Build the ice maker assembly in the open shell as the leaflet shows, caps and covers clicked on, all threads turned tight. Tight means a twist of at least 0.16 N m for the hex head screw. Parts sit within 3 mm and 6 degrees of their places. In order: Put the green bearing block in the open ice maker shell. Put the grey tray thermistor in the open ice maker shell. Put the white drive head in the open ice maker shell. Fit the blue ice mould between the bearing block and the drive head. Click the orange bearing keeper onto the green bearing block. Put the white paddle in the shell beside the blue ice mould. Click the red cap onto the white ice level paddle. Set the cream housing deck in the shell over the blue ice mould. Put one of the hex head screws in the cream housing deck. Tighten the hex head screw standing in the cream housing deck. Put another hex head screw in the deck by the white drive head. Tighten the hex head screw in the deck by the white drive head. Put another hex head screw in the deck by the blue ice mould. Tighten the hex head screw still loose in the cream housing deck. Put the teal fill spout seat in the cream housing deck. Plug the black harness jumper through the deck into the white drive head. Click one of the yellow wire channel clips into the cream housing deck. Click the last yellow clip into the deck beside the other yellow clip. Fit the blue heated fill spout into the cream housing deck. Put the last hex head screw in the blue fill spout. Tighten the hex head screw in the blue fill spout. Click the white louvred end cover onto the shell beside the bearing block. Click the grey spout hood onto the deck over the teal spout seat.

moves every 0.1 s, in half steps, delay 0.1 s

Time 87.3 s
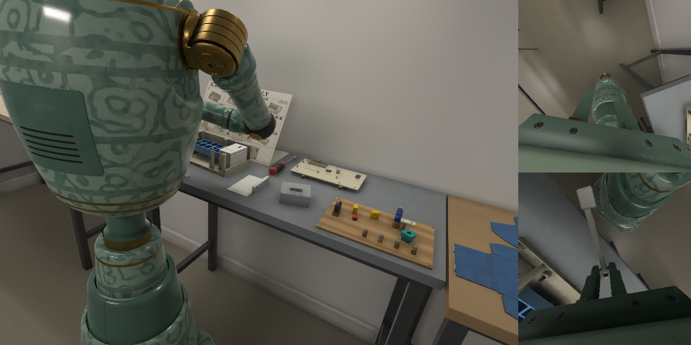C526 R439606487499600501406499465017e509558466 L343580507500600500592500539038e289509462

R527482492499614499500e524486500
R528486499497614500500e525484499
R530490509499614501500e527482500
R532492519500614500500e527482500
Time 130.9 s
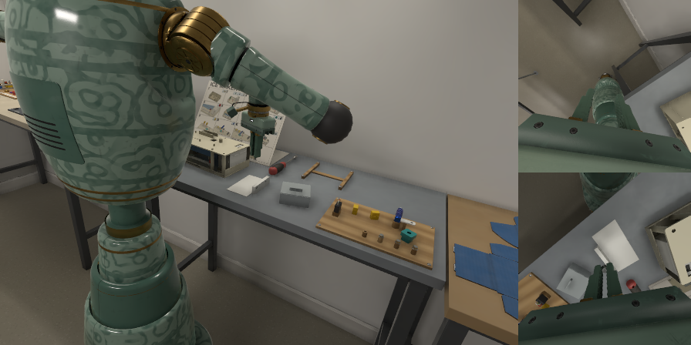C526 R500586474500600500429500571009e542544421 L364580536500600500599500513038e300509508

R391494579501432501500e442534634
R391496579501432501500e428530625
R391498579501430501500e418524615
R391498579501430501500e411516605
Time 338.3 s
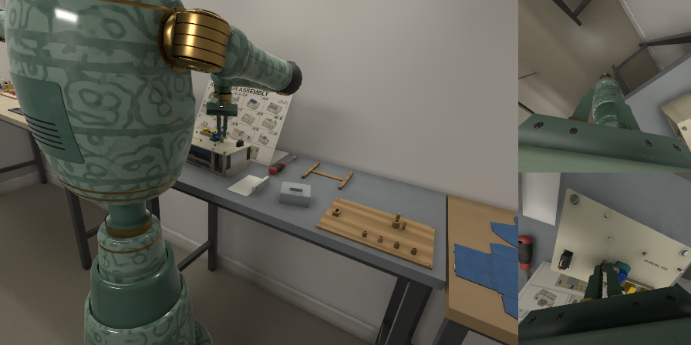C526 R473589521500600501402500519009e523525470 L364580537500600500599500513038e300508508

R499500499501622501500
R499500499501622501500
R500500500499620501500
R500500500499620501500
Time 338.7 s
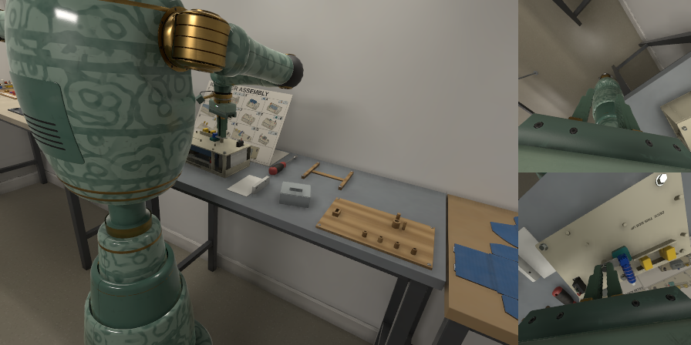C526 R473589521499600501461499592009e523520471 L364580537500600500599500513038e300508508

R500500500500622500500
R500500500500622500500
R500500500501622501500
R500500500501622501500
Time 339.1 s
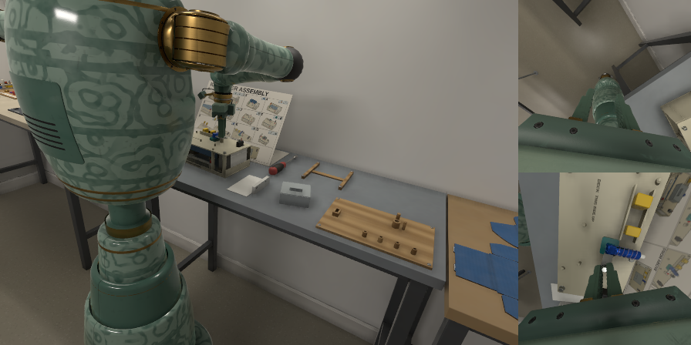C526 R473589521499600501546500589009e523516472 L364580536500600500599500513038e300508508

R501500499500620500500
R501500499500620500500
R501500499500622500500
R501500499501622501500e492468509
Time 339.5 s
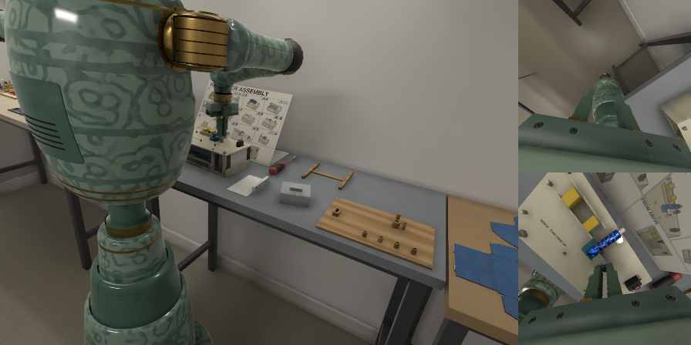C526 R473589521500600501595500533009e522511474 L364580537500600500599500513038e300508508

R503498500501622501500
R503498500500620500500
R503498500500622500500
R503498500500622500500
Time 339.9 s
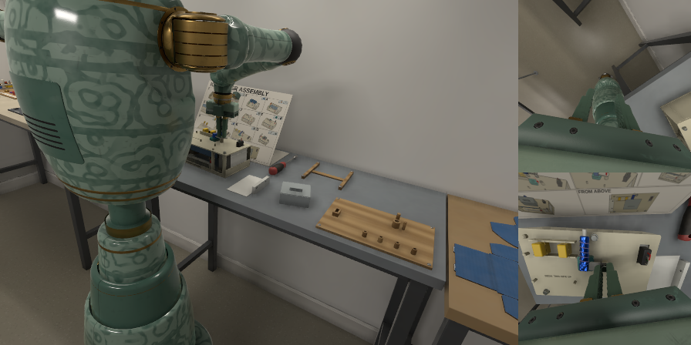C526 R473590521499600500579501439009e520504475 L364580537500600500599500513038e300508508

R503498500500612500500
R503498500500572500500
hold
R503498500501506499500
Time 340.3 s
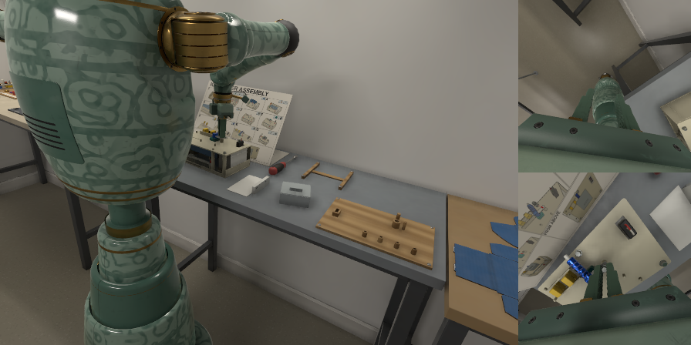C526 R472590521499600500537500407009e518501476 L364580537500600500599500513038e300508508

hold
hold
R503498500500498500510
hold
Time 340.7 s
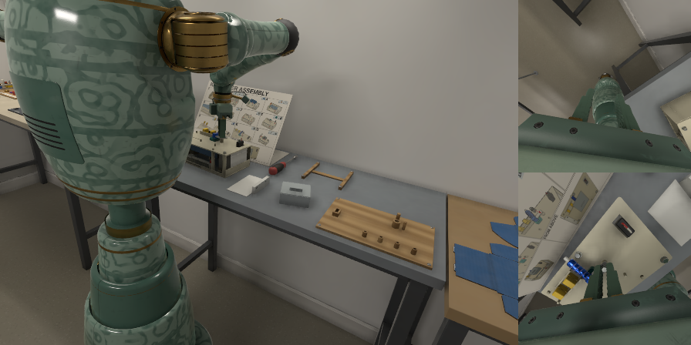C526 R472590521499600500536501407009e518501476 L364580537500600500599500513038e300508508

hold
hold
R500500500500490500500
R499500499500450500500
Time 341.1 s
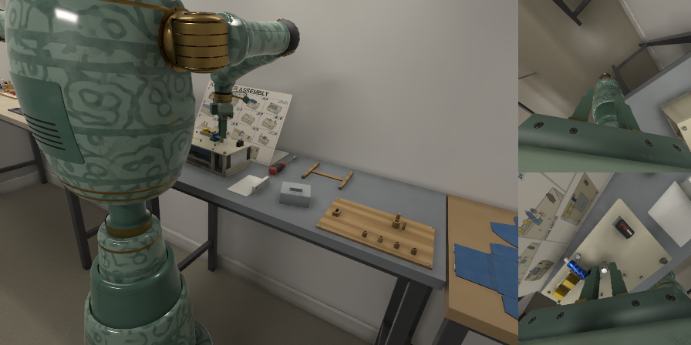C526 R473589521499600500537501407019e518501476 L364580537500600500599500513038e300508508

R499500499500408500500
R501500499500384500500
R501500499500380500500
R500500500501378499500
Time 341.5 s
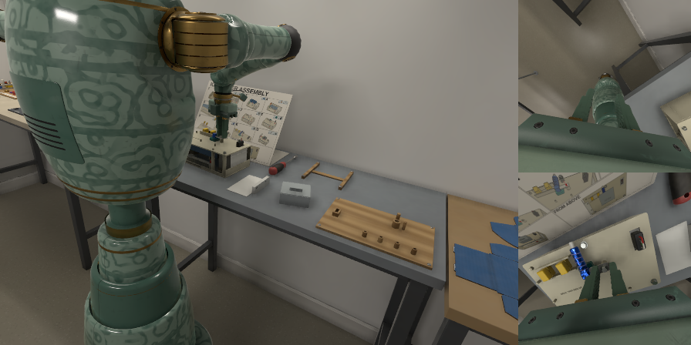C526 R473590521499600500586501449019e521506475 L364580537500600500599500513038e300508508

R499498499501378499500
R499498499500378500500
R500500500499378499500
R500500500499380499500
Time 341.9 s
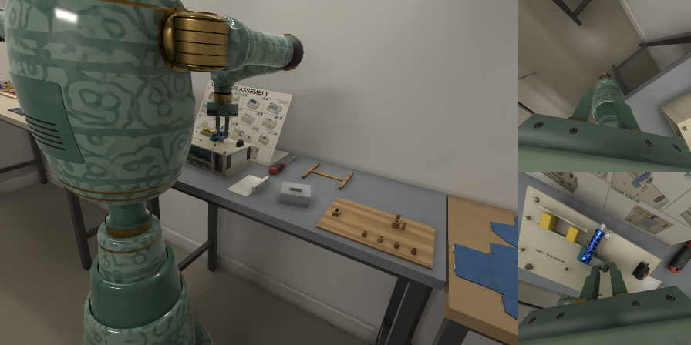C526 R473589521499600501594501533019e522512473 L364580537500600500599500513038e300508508

R499500499500380500500
R499500499500378500500
R500500500501378499500
R500498500501380499500
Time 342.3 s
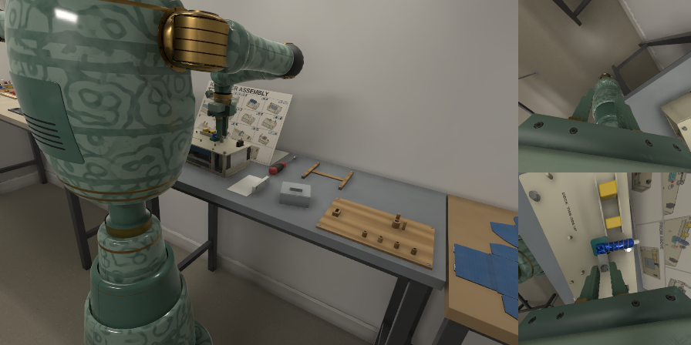C526 R473590521499600500536500593019e523517472 L364580537500600500599500513038e300508508

R499500499500378500500
R499500499500378500500
R500500500500380500500
R500500500501380499500
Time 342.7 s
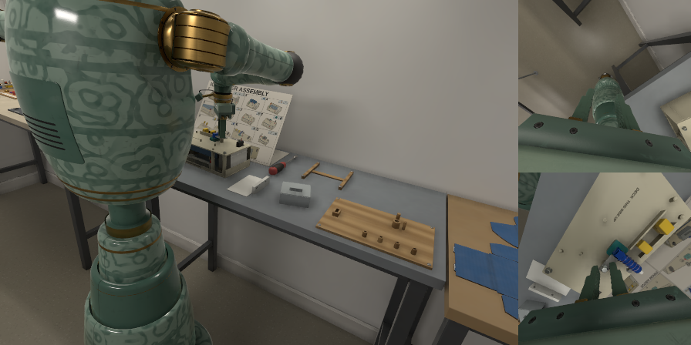C526 R473590521499600500442499582019e523522471 L364580537500600500599500513038e300508508

R500500500501378499500
R499498499500378500500
R500498500500378500500
R501500499500378500500
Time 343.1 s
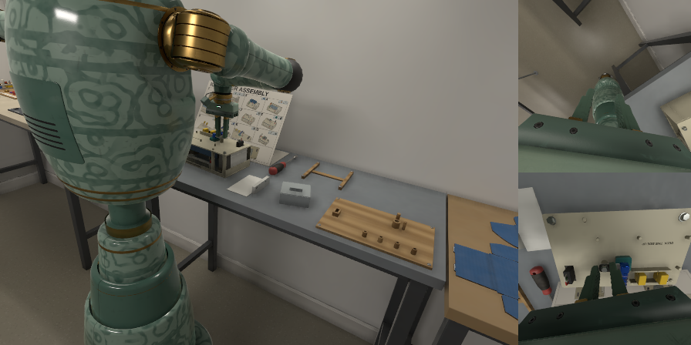C526 R473589521499600500402499519019e523526469 L364580537500600500599500513038e300508508

R500500500501380499500
R499500499501380499500
R499498499500386500481
R500500500500426500500
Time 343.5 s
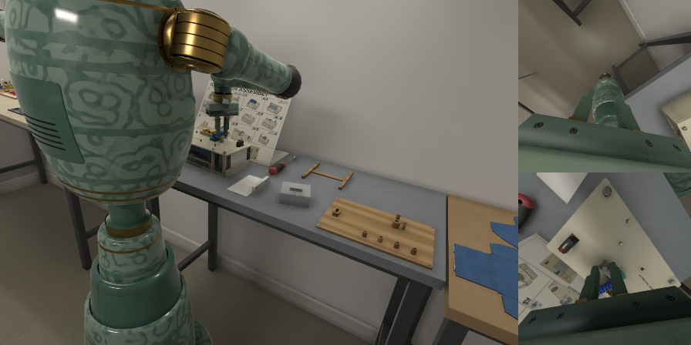C526 R473590521499600501422500438019e522530468 L364580537500600500599500513038e300508508

R500500500
hold
R500500500500508500500
R500500500500546500500
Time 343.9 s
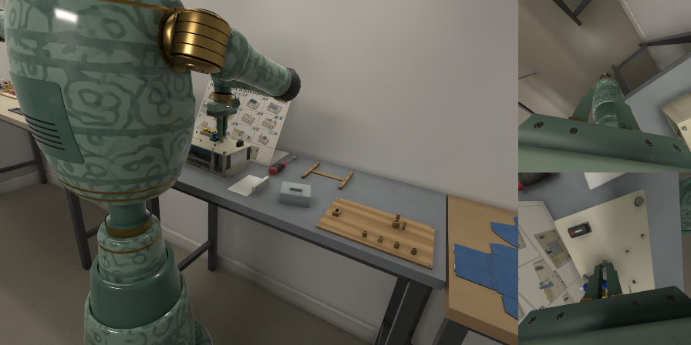C526 R473589521499600501436500423009e522531468 L364580536500600500599500513038e300508508

R500500500500588500500
R500500500500610500500
R500502500500614500500
R500502500500614500500
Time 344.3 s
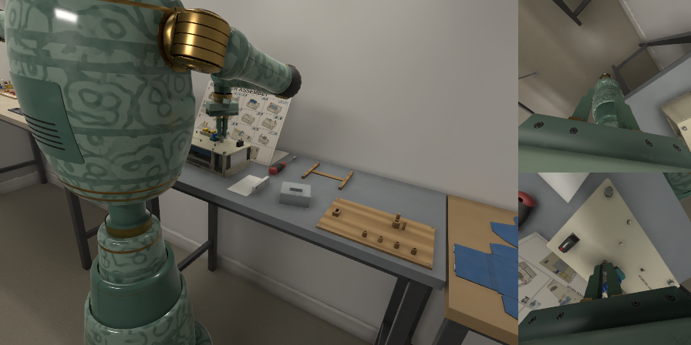C526 R473589521500600501402500483009e523527469 L364580536500600500599500513038e300508508

R500502500500614500500
R500502500500616500500
R500502500501616501500
R500502500501614501500
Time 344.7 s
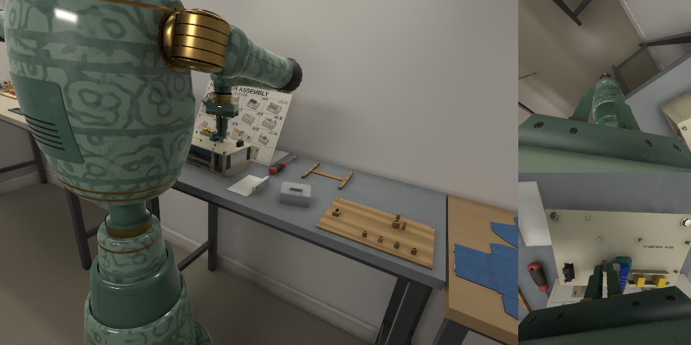C526 R473589521500600500415500552009e523523470 L364580536500600500599500513038e300508508

R500502500500614500500
R500502500500614500500
R500502500500614500500
R500504500501614501500
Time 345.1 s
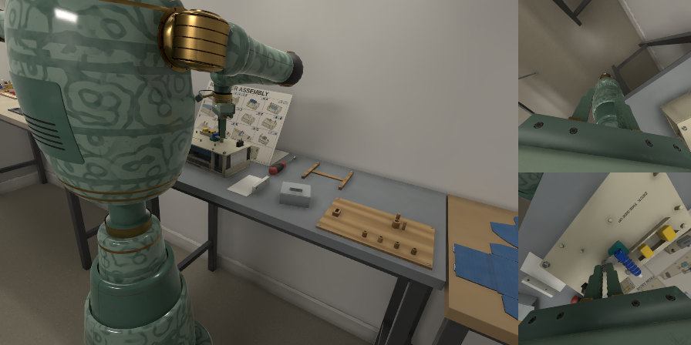C526 R473590521500600501480499598009e523519471 L364580536500600500599500513038e300508508

R500504500501616501500
R500504500500616500500
R500504500499614501500
R500504500501614501500
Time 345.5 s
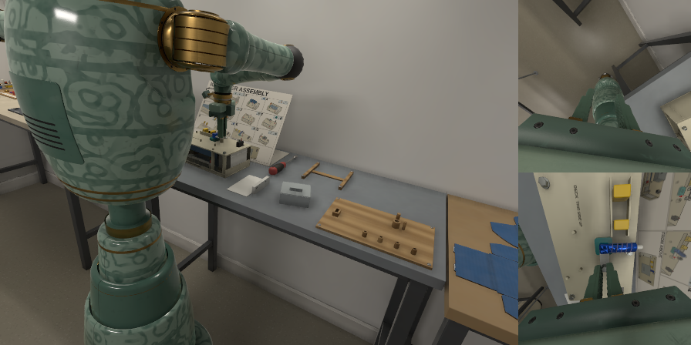C526 R473590521500600500559500581009e522515473 L364580536500600500599500513038e300508508

R500504500501614501500
R501504501500614500500
R501504501499614501500
R501504501500616500500e493472507
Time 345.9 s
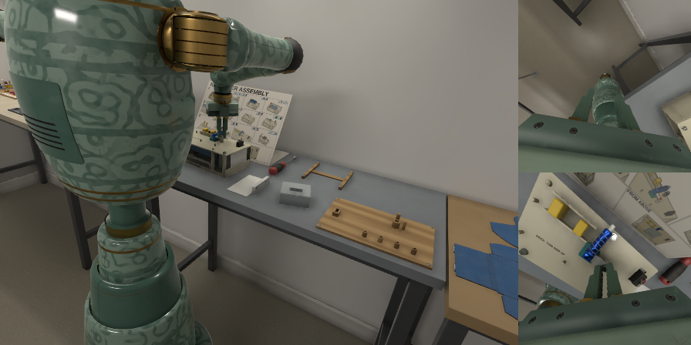C526 R473590521499600500600501502009e521510474 L364580536500600500599500513038e300508508

R503504500500614500500
R503504500500602500500
R503504500500588500500
R503504500501576499500
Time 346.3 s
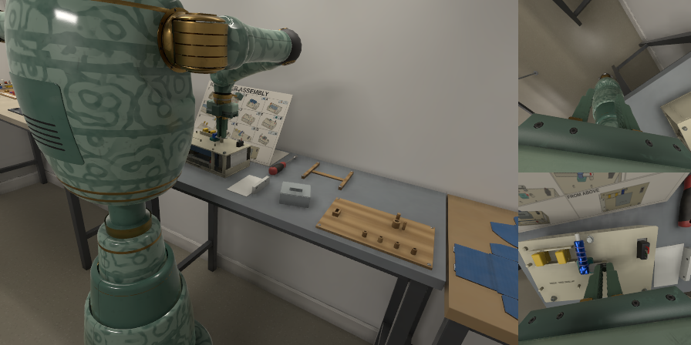C526 R473590521499600500580501440009e520505475 L364580536500600500599500513038e300509508

R503504500501566499500
R503504500500540500500
R503504500500516500500
hold
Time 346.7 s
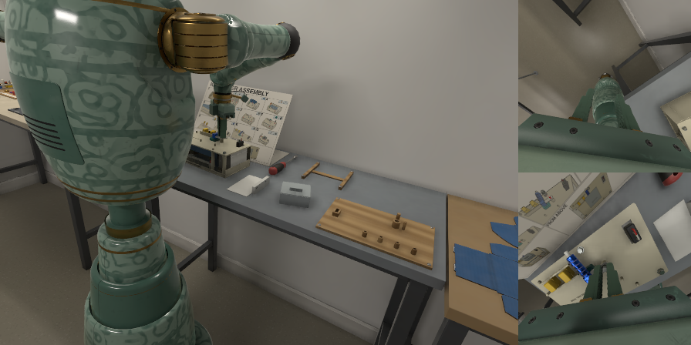C526 R473590521499600500553501415009e519503476 L364580536500600500599500513038e300509508

hold
R503504500500500500510
hold
hold
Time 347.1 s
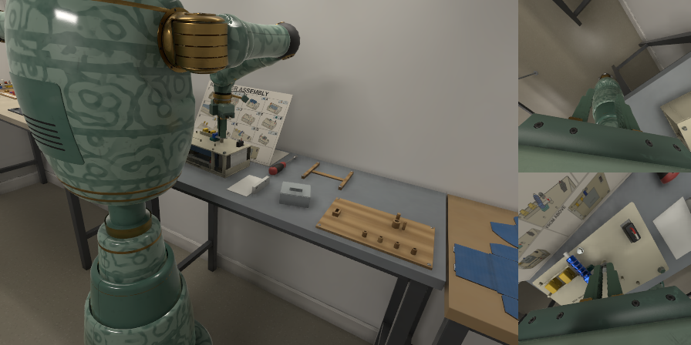C526 R473590521500600500552501415019e519503476 L364580536500600500599500513038e300509508

hold
R499496499
R500486497
R504476496501504501500
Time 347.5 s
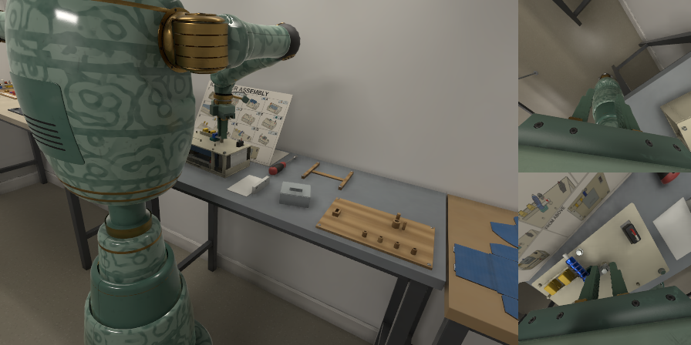C526 R473589521500600500552501415019e519502476 L364580537500600500599500513038e300509508

R518470478505514510500
R537472458506526517540
R558482434509540525540
R571494421510552534540
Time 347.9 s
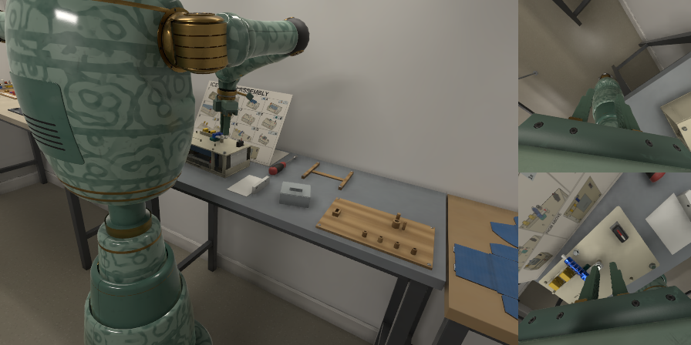C526 R478584516492600505540508409039e532499464 L364580537500600500599500513038e300509508

R576506412507556539540
R577514411504556539540
R576524409500556541517
R576530412497552544500
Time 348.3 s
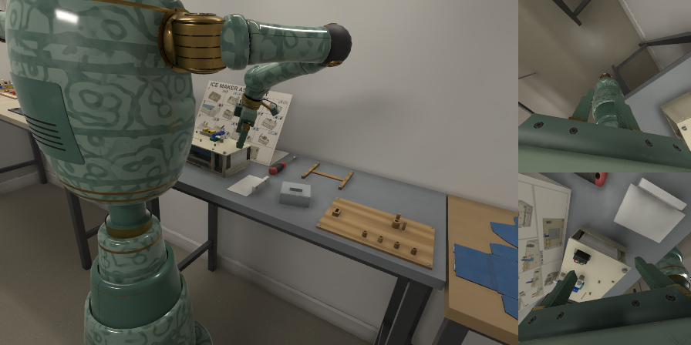C526 R496586496467592520492518402110e550506430 L364580536500600500599500513038e300509508

R570536418495546541500
R564540428494540536500
R551544441493534531500
R543548453494526527500
